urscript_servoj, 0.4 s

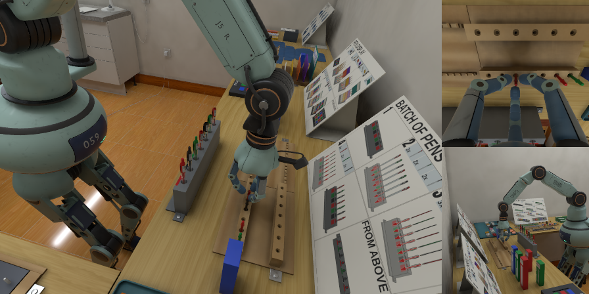R joints 7 46 86 1 41 113, 551 -74 842, 0 0 -100, -51 -86 0, 16, tips 0 -15 147, 14 8 147, -14 8 146. Torso joints 287. Base. Camera 548 -459 1270, -15 77 -62, 97 24 6
servoj([0.1268, 0.8007, 1.5000, 0.0173, 0.7164, 1.9641])
rq_move(227)
set_thumb([0.000, -0.015, 0.147])
set_index([0.014, 0.008, 0.147])
set_middle([-0.014, 0.008, 0.146])
set_torso([0.287])
set_base([0.000, 0.000, 0.0000])

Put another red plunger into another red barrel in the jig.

rq_move(255)
set_thumb([0.000, -0.006, 0.147])
set_index([0.005, 0.003, 0.147])
set_middle([-0.007, 0.004, 0.146])
